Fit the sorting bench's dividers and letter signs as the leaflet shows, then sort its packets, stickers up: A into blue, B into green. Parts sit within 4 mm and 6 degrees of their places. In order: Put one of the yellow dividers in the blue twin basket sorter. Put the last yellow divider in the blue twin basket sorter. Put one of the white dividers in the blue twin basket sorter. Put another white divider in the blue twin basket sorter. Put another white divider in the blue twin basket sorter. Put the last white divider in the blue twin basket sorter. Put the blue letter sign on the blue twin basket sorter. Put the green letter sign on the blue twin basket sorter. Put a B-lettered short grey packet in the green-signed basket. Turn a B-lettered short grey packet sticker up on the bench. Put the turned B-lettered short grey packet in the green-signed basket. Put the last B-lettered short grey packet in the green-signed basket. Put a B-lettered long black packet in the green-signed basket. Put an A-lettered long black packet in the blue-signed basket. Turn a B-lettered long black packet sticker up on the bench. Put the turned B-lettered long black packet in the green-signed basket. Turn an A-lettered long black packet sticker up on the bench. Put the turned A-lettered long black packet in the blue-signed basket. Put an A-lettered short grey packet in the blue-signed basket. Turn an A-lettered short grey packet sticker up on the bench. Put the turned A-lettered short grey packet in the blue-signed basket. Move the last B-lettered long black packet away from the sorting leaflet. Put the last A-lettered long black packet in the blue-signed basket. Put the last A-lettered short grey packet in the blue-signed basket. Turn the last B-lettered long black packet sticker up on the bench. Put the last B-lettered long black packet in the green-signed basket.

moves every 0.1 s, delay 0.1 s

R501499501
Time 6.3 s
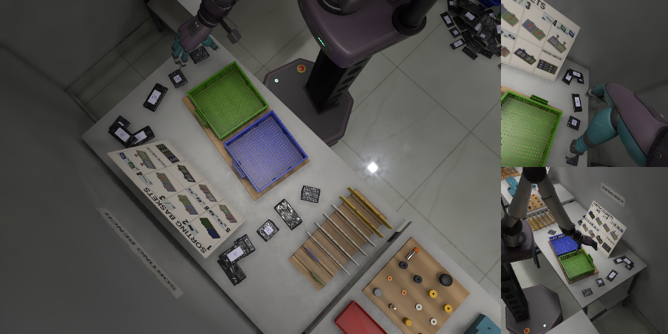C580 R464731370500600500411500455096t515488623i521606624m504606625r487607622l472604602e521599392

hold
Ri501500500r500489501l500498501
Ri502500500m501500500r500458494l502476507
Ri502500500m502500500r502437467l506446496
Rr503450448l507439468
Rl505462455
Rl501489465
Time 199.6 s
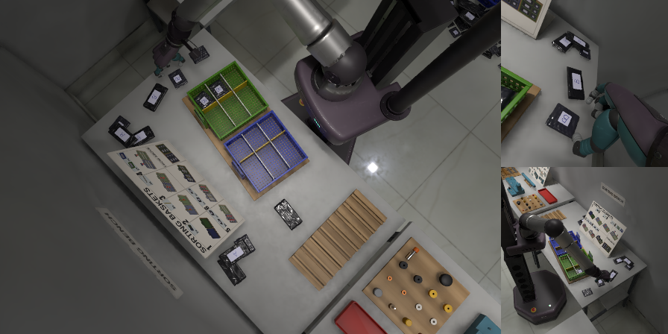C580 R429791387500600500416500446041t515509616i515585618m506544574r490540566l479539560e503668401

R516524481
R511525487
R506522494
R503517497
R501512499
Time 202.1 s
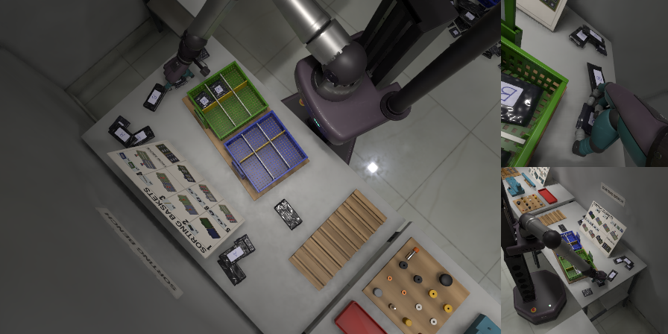C580 R435804380500600500415500447031t516515609i516578609m506545564r490541557l478541552e505680409

R502485499r500500502e499485491
R501488499t500504499i501496499e500488493
Rt500505499e500494497
Rt500506499i501495499
Ri501494498m500501499r500500499
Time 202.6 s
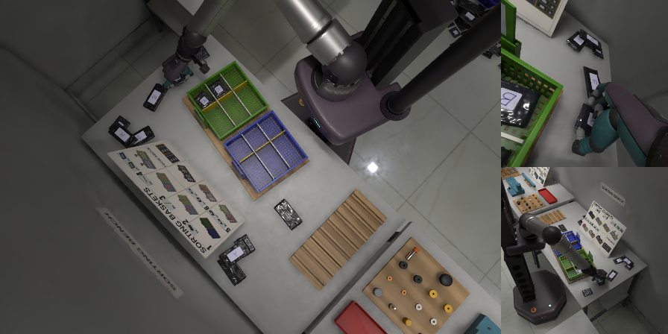C580 R435800380500600500415500447030t516516609i516577609m506544567r490542560l478541554e505675407

Rt500507499i501493498l500500499
R501497500t500508499m500501498r500501498
R503484500500500499500t500509498i501492498l500501498
R508471500498500498500i501491498m500500498r499501498
R526463500492499495500
R546465500485499490500
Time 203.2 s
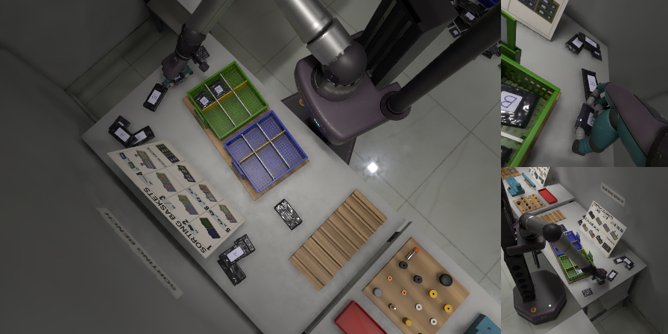C580 R436795380501600499415500447030t516516609i516577609m506545565r490542557l478542552e505670404

R562468501480498487500
R569471501477498485500
R571473501477497484500t501508496i501492497m500500499r500501499l500500499
R571474500476497484500t501507497
R570475500477497484500t500498500i500497502m500499511r501497510l501497508
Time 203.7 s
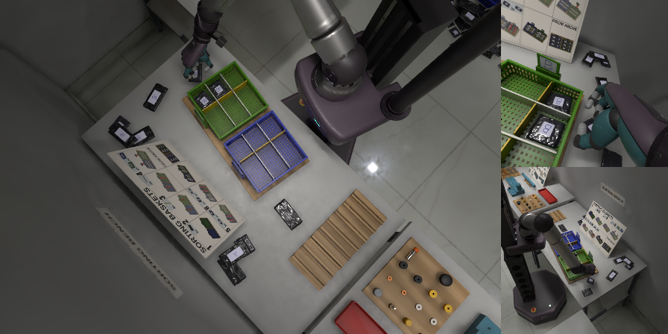C580 R461781379519594473417500444015t516526607i517567606m506545564r490543557l478542551e516657405

R566480500478498485500t500499502i500498503
R552497500483498488500t500500501i500498502r500498508
R535516499488499492500t501503500i501495500
R518530499t501505500i501495500
R507535500497499498500t500505500i500495500
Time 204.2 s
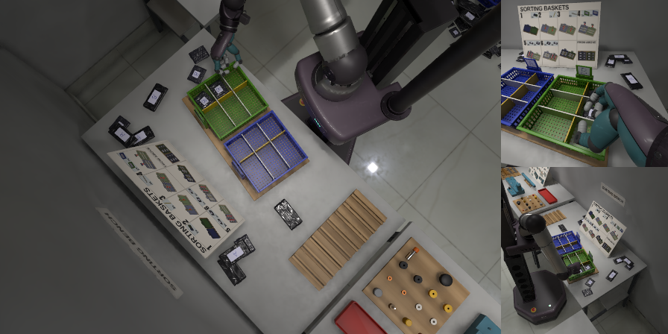C580 R487776379537577448419500442009t517529606i518562608m506543574r490540566l479539559e522658411

R502531500t500504500i500495500
R501523499t500503500i500495500
R501513499t500503500i501495500
Rt500503500i501495500
Rt500503500
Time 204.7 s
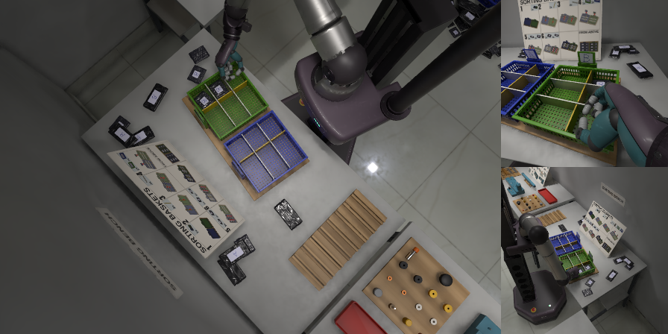C580 R489787379538575447419500441000t518535607i519554608m506544574r490540566l479539559e519669416

Rt500504500
hold
R501500499t500505500
R501490499t500505499
R501478499t500503497i500496497m500500499r500500499
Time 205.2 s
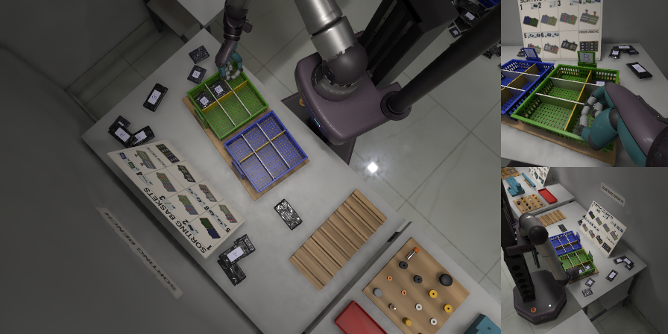C580 R489788379538576447419499441000t517539607i520551608m506544574r490540566l479539559e519668416

R501461499t501506495i501493495m500500497r500500497l500501498e508468483
R501450499t502509494i502490493l501500497
R501443499m500500497r500500497l501501497
R500442499500501500500i502492495m500500497r500500497l501501497
R498442501502503500500m500500497r500500497
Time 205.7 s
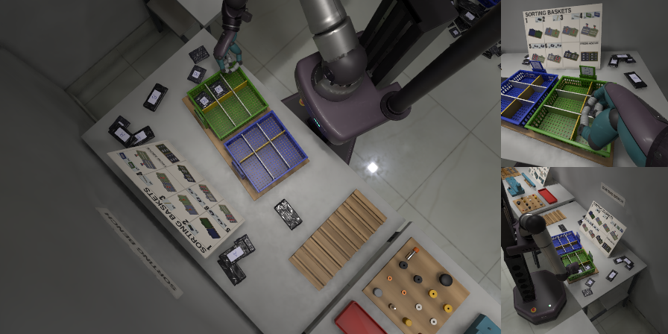C580 R489771379538576447419500441000t517540606i520550607m506544571r490540563l479539557e524655409

R494442503504506500500m500500497r500500497l500500498
R486444506509512500500m500500497r500500497l500500498
R477448509514519501500
R470460512518525502500t501506497i501495497m500500501r500500501l500500501
R466472514521529502500t501500499i500503499m500500505l500499504
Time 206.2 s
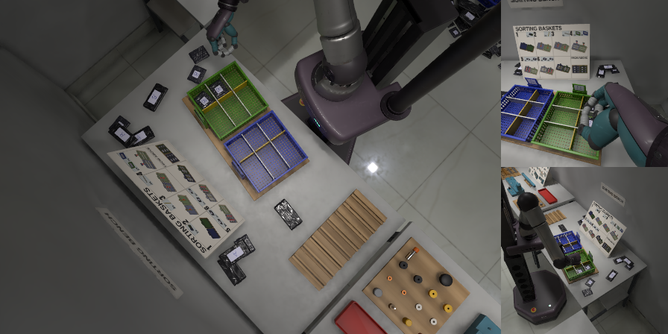C580 R484746381531581450412505453000t517540606i519550607m507544567r490540559l479540553e536635393

R464488514522530502500t500493501i498511501r500501505l500499503
R463501514523531502500t500495501i499508501m500501504
R463516514523530502500t499485501i498516501m500500502r500500504l500500502
R464528514522529503500t500494501i499506500m500500502
R466538513521527503500t499486500i498514499r500500502
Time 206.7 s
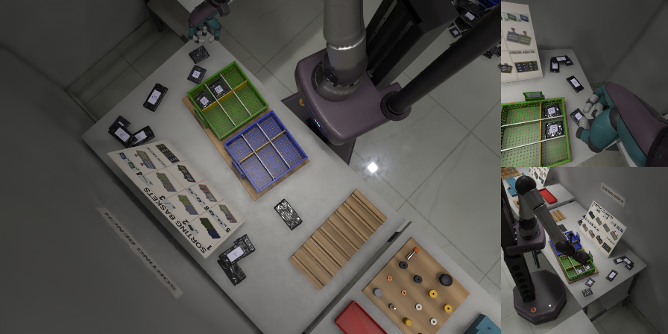C580 R465743388508596474401510505010t517530607i518565608m507544573r490540564l478539557e540627376

R471545512519525502500t500495500i500505500m500500501l501500502
R477550509516520501500t498487504i498514506e472531548
R483552507513516500500t498493503i499505500e472541559
R487551505509510501500t498489507i499510508e473546558
R492551503505506501500t498493506i499507506
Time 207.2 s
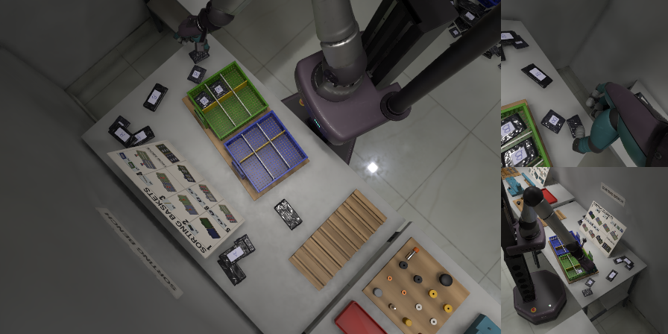C580 R453764394501600497407502538030t515516610i516578610m507544574r490540566l479539560e527640393

R496552501t499495505
R499551499501501501500t501498502i500502502
R501543499t501499501
R501533499e490535523
R501518499
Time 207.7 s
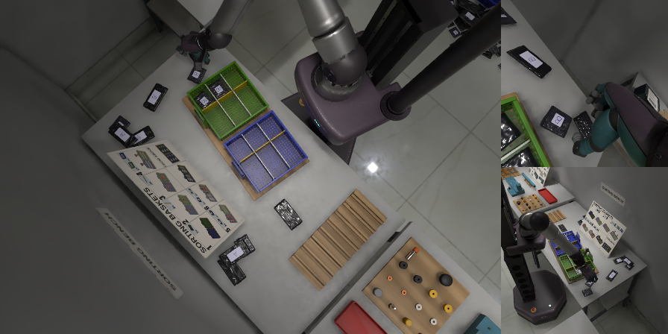C580 R451784395501600500409501541040t515509617i515585618m507544574r490540566l479539560e518657407

R501508499
hold
hold
hold
R503509500
R505520501500501500500
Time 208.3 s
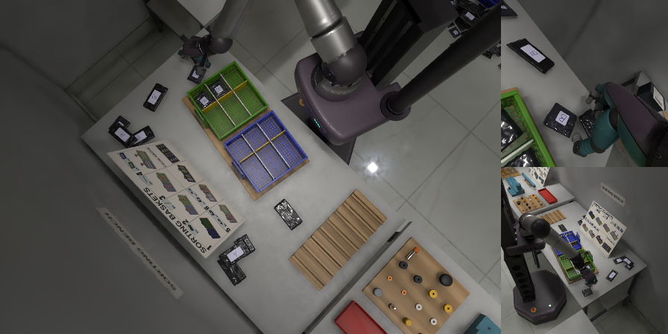C580 R451789394500600500409500541041t515509617i515585618m507544574r490540566l479539560e517662410

R505530502
R504532501
R503528500
R502521499e496524510
R501514499
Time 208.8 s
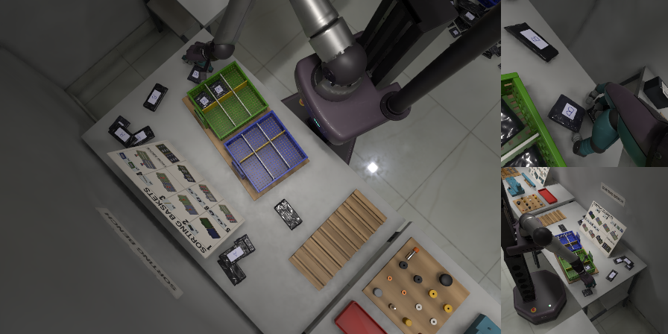C580 R453800395500600500409500542041t515509617i515585618m507544574r490540566l479539560e514673415

R501509500t500502497i500495493
R502510499t500505492i500495492
R501510500t501506493i501495493
R499508500t501506494i501496495
R500505500t500500501i500500501
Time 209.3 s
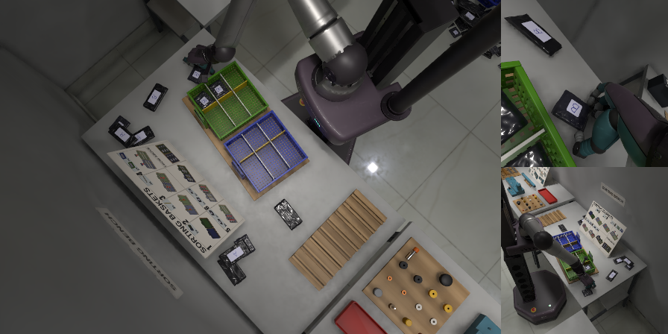C580 R453805395501600500409501542034t515513609i515580610m507544574r490540566l479539560e513678417

Rt500503502i500496501m500500499r500500499l500500499
Rt500507502i501492500m500500497r500500497l500500497
Rt500510500i501490498
Rm500500497r500500497l501500497
Rt501511499i501491497m500500497r500500497l501501498
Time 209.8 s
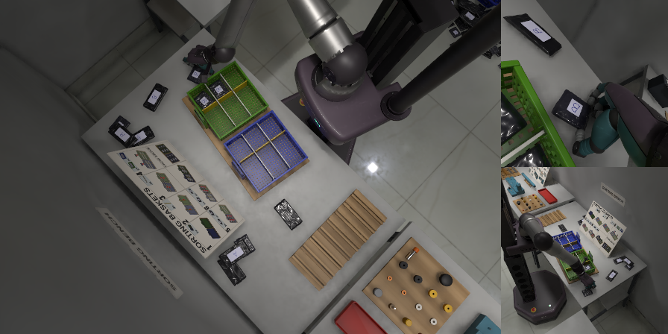C580 R453805395500600500409500542032t515514609i516578609m507544571r490540563l479539557e513678417

Rm500500497l501501498
Rt501511499m500500497r500500497l500500498
hold
Rm500500497r500500497l500500498
hold
Rm500500497r499501498l500501498
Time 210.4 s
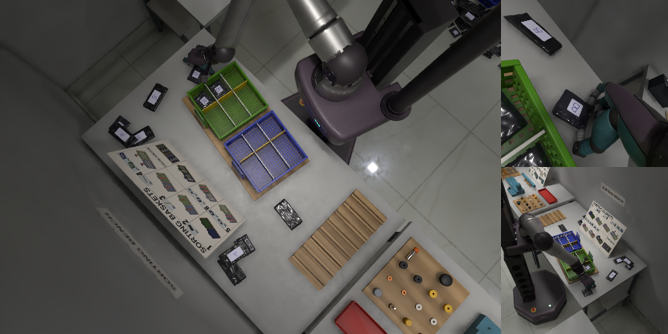C580 R453805395500600500409500542031t515514608i516578608m507544566r491540559l479540553e513678417

R501502500
hold
R500501500m500501499r500501499l500501499
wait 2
R501500500r500502499
R501498500
R501494500
R501491499t501508499i501494498
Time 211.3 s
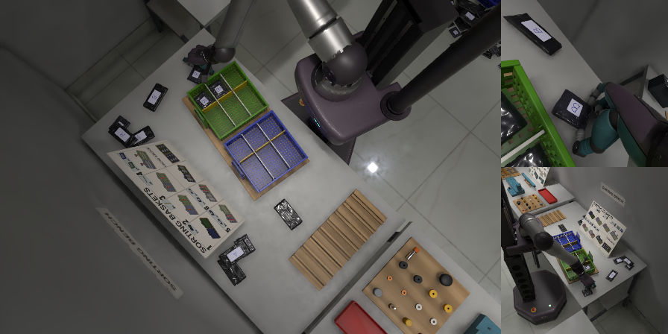C580 R453805395500600500409500542032t515515609i516577608m507545563r490543556l478542551e513678417

R501487499t501506499i501495499m500500501r500499501l500500501
R500485499
R500488499t500507498i501493498
hold
Rt500509498i501491497
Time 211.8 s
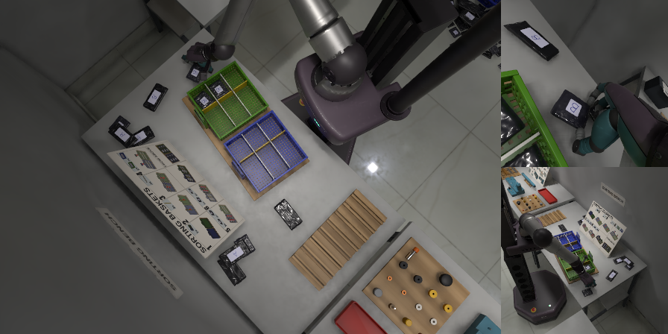C580 R453800395500600500409500542030t516516609i516577608m507545564r490542557l478542552e514673415

R501499500
hold
R501497500m500500499r499501499l500500499
R501486500500501500500e505488497
R502474499500503499500
R506470497501509496500
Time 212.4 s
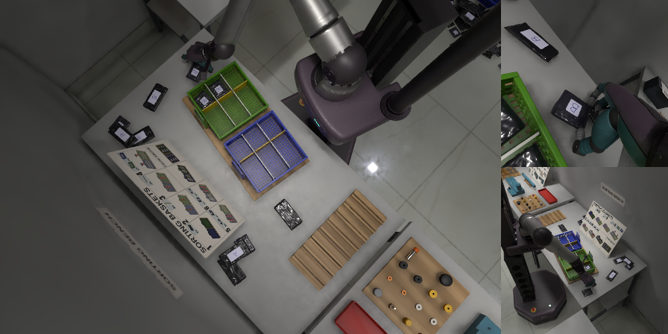C580 R453798395500600500409500542030t516516608i516577608m507545563r490543556l478542551e515671415

R510475494501516492500
R513483493501521489500e485471461
R513488493501523488500
R514491493501524488500
R514491493501524488500
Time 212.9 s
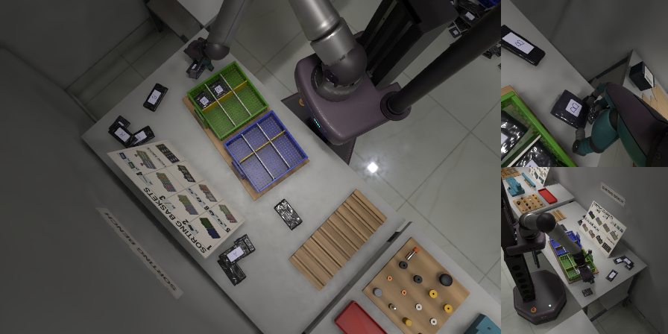C580 R457788393511599500422509562030t516516608i516577608m507545563r489543556l478542551e512658401

R515491493501523488500
R515491494501523488500
R515492494501524488500e494504496
R515492494501524487500
R515492493501523487500
